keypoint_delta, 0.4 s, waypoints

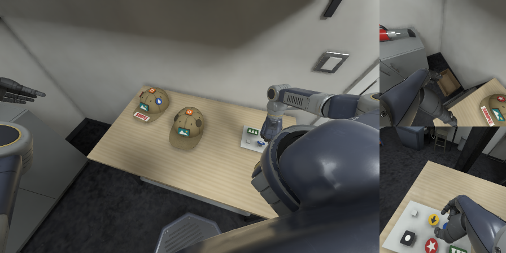R 404 610 380, 39 91 11, -40 27 -87, 22, tips 15 21 124, 15 72 125, 7 44 74, -10 41 66, -22 39 59. L -577 378 439, 53 77 36, 82 -35 -46, 96, tips 15 12 123, 21 -106 124, 4 -106 125, -13 -107 122, -28 -104 102. Base. Head -28 53. Camera 693, 0 80 60, 100 0 0

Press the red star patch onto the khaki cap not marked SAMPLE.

R514494529509503448487500474t500500500i500500500m500500500r500500500l500500500 L500500500 B500500500 E501499
